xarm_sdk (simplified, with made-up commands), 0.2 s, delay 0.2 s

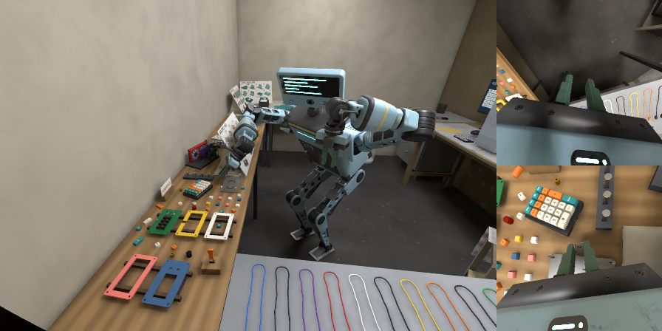R 712 -54 59, 59 -23 -78, -36 -93 0, 17. L 433 383 252, -1 0 -100, -34 94 0, 26. Base. Camera 1081 912 645, -43 -78 -46, -87 49 -1
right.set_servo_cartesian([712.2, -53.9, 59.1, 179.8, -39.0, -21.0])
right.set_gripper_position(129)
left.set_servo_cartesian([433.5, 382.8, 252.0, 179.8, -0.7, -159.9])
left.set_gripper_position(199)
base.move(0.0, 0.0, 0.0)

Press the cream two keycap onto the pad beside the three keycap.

right.set_servo_cartesian([717.5, -58.1, 170.6, 179.4, -38.2, -16.5])
right.set_gripper_position(0)
left.set_servo_cartesian([433.4, 382.9, 251.6, 179.8, -0.7, -159.9])
base.move(0.0, 0.2, 0.0)
